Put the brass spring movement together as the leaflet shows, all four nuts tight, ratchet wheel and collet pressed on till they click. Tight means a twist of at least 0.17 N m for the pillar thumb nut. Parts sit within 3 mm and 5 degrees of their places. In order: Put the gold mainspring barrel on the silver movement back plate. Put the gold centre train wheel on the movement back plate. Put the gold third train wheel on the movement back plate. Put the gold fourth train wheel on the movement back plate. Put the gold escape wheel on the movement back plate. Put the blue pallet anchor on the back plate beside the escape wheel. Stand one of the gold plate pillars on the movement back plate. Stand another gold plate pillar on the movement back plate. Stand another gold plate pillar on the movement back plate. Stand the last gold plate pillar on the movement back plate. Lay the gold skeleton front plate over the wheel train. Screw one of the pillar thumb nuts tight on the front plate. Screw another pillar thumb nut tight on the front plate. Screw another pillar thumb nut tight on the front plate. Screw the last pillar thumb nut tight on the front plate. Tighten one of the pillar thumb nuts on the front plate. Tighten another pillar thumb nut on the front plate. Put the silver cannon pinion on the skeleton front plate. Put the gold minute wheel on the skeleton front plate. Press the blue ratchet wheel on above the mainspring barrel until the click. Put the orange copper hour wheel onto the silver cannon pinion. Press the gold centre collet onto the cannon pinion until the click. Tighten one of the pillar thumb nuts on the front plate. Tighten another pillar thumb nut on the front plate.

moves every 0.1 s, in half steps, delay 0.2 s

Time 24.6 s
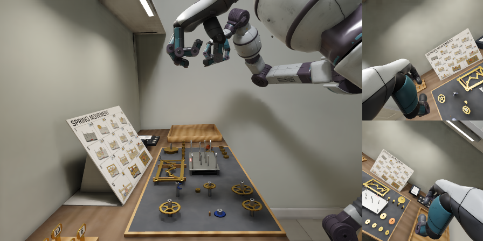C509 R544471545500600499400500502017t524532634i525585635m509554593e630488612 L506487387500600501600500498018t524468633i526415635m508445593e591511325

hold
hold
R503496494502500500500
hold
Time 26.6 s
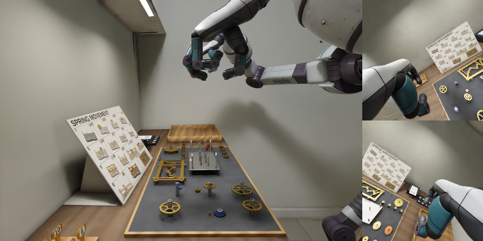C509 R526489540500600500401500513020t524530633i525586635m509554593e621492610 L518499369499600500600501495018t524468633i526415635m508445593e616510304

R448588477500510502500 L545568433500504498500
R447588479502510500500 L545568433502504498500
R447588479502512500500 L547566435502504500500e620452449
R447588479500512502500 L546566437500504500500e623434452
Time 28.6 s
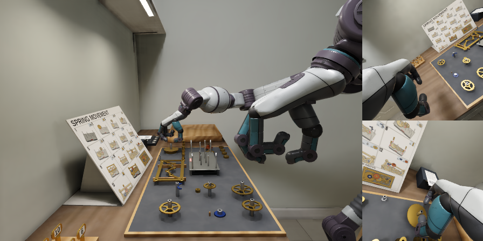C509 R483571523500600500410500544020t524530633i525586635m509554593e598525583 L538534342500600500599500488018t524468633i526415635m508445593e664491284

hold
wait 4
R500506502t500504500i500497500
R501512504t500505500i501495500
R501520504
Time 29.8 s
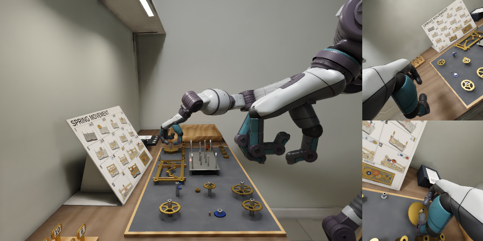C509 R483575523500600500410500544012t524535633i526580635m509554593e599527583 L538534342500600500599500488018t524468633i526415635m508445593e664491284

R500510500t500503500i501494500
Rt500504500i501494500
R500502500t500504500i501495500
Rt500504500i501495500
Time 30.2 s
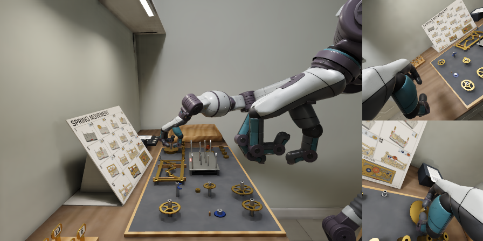C509 R483578523500600500410500544005t524538634i527573636m509554593e600528582 L538534342500600500599500488018t524468633i526415635m508445593e664491284

Rt500504500i500499500
Rt500504500
Rt500502498i500497498
Rt501506496i502491495m500500497
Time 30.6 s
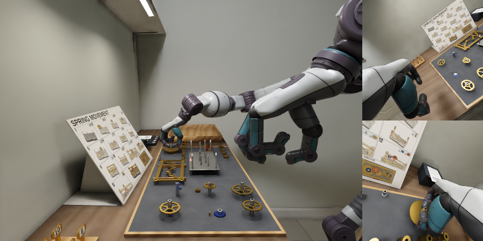C509 R483578523500600500410500544000t524542634i527571636m509554593e600528583 L538534342500600500599500488018t524468633i526415635m508445593e664491284

R500498500t501510494i502486493m500499496
R500488500t502512494i503487493
R500472500t502513494i503487493m500500496
R500446500m500500496
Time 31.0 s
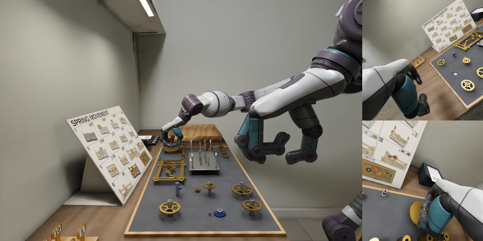C509 R483578523500600500410500544000t524543632i528568635m509554590e600528583 L538534342500600500599500488018t524468633i526415635m508445593e664491284

R500424500i498487493m500500496
R503404495500498500500t504513494m500500496
R512398486500492500500
R526410470500480500500m500500496
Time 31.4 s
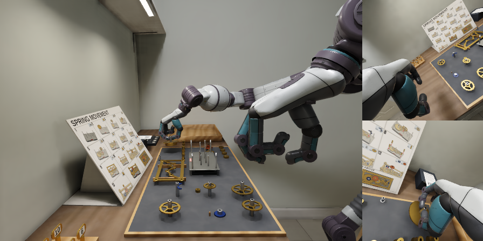C509 R483563523500600500410500543000t522544633i534566636m509554585e598522584 L538534342500600500599500488018t524468633i526415635m508445593e664491284

R540432456500470500500e506482515
R549462449500466498500t505514494i497487492m500500497
R551486446500462498500
R551498446500460498500i498486491m500501498
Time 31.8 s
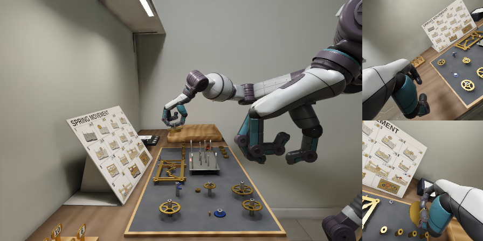C509 R489549516499600500404499528000t523544633i533566636m509554581e598517586 L538534342500600500599500488018t524468633i526415635m508445593e664491284

R553500446498462498500
R553500446498462498500
R553500444498460498500t505514493i503486491m500501499
R551500444498460498500
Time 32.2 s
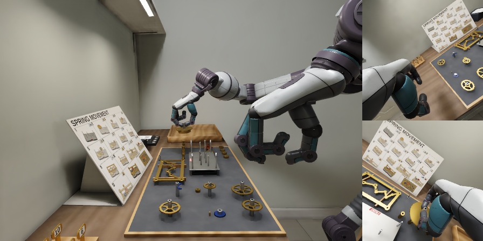C509 R502548503499600501400500497000t524543634i527567636m509555579e603517591 L538534342500600500599500488018t524468633i526415635m508445593e664491284

R551502444498462498500
R549508449498464498500
R544516453498468498500
R528526470500478498500
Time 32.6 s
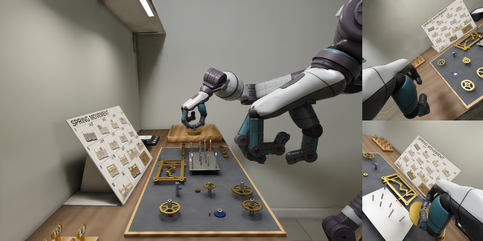C509 R513549491499600500405500469000t525543634i527567636m509556578e604518592 L538534342500600500599500488018t524468633i526415635m508445593e664491284

R512530486
R502520498
R500506500498500500500
hold
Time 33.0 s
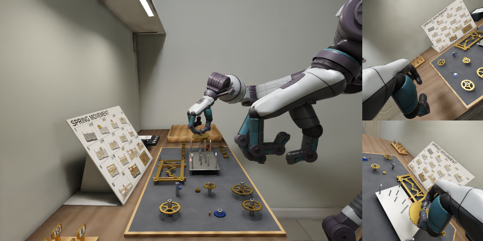C509 R516554488500600501408500460000t525543634i527567636m509556578e605520592 L538534342500600500599500488018t524468633i526415635m508445593e664491284

hold
hold
hold
hold
hold
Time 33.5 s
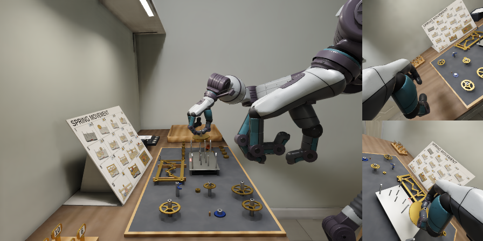C509 R516554487500600500409500460000t525543634i527567636m509556578e605521592 L538534342500600500599500488018t524468633i526415635m508445593e664491284

hold
R498502500497500505500
R496504501495500509500
R498504500495500509500
R498502500497500506500
R498502500499500504500
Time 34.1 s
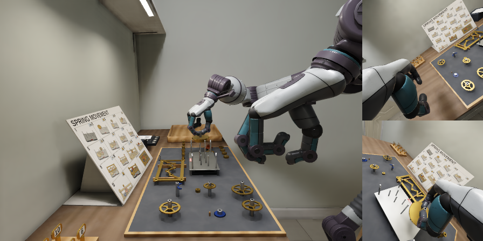C509 R516555487496600498409495460000t525543634i527567636m509556578e607522593 L538534342500600500599500488018t524468633i526415635m508445593e664491284

R500502500500502502500
R502504500500510500500
R502508500500520500500
R502508500500524500500
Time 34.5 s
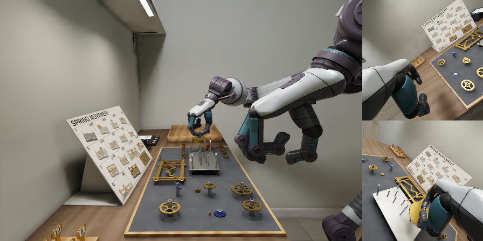C509 R515555487493600497408493461000t525543634i527567636m509556578e608523594 L538534342500600500599500488018t524468633i526415635m508445593e664491284

R500506500500526500500
R500502498500524500500
R500502498500518500500
R500500500500510502500
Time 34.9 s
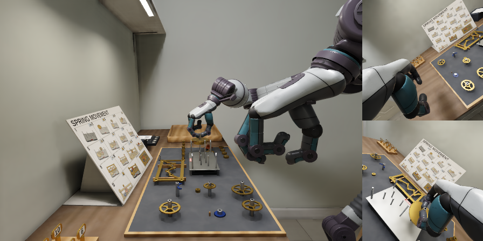C509 R516557488493600498403493478000t525543634i527567636m509556578e607525591 L538534342500600500599500488018t524468633i526415635m508445593e664491284

hold
Rt502514493
hold
R500500500
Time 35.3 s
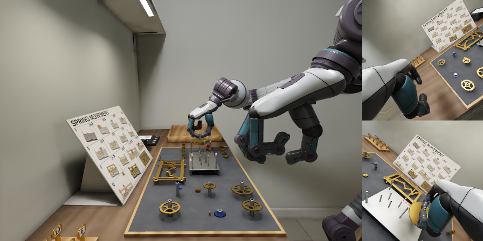C509 R516558488492600498401492485000t525543634i527567636m509556578e606526591 L538534342500600500599500488018t524468633i526415635m508445593e664491284

R500508500
R500520500502500498500
R500532500
R500540500500500500500
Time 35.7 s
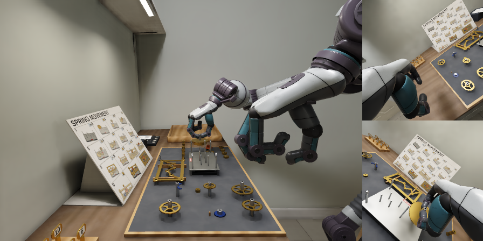C509 R516559488492600498401492485000t525543634i527567636m509556578e606527590 L538534342500600500599500488018t524468633i526415635m508445593e664491284

R500544500
R500540500
R500530500
R500520500
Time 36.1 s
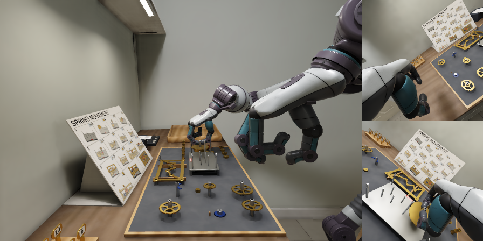C509 R516567488493600499401493485000t525543634i527567636m509556578e608530590 L538534342500600500599500488018t524468633i526415635m508445593e664491284

R500508500
R500502500
hold
hold
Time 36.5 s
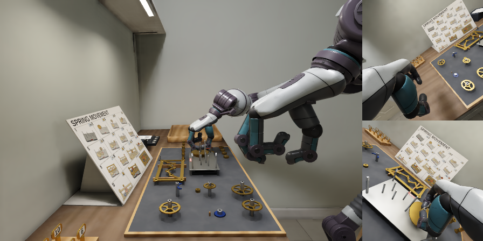C509 R516571488493600499401493485000t525543633i527567636m509556578e609532590 L538534342500600500599500488018t524468633i526415635m508445593e664491284

hold
R500502500500502500500t501507497i501493496 L500486500t500502500i500498500
R500502500500504500500t500500501i500499500 L499474506
Rt500499500i500501500 L501480534500506500500
L503500564500514500500
Rt501499499i500501499 L503526582500516500500
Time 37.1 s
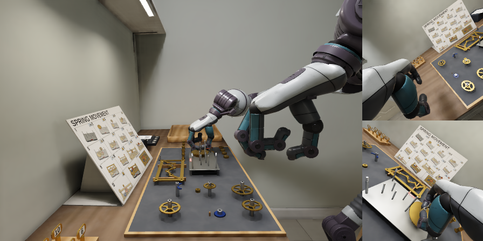C509 R516571487493600499401492486000t524542634i527568636m509556578e609532590 L538531344500600500599500488020t524470633i526413635m508445593e662493284

R500500500 L505544590500516500500
R500488500t500495500i499505500m500500501 L505552592500518500500
R500470500t500491500i499512499m500499507 L505552592500518500500
R500444500t499489501i498515499m500498509 L505552592500518500500
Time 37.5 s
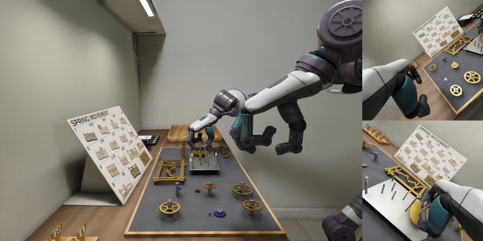C509 R516571488493600499401493486002t525540633i527570636m509556578e608532590 L539537362500600500597500476020t524470633i526413635m508445593e654506287

R501424506t500491500i499512499m500498509 L505550592500518500500
R510424531500502498500t499496500i499506500m500500507 L507552592500518500500
R519434560t500500499m500501505 L507552592502518500500
R526452583500502498500t500502500m500501504 L507552592502518500500
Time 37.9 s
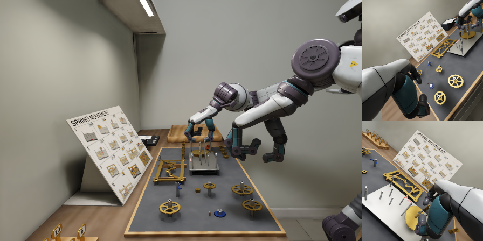C509 R516561488493600499401492486018t524530634i526584635m509554587e607527590 L540547379500600500594500465020t524470633i526413635m508445593e646517292

R529464593500502498500t500502500 L507552590500518500500
R530470597499502496500 L504562574500514500500
R529470595501502496500 L504568554500510500500
R529470595 L504558530
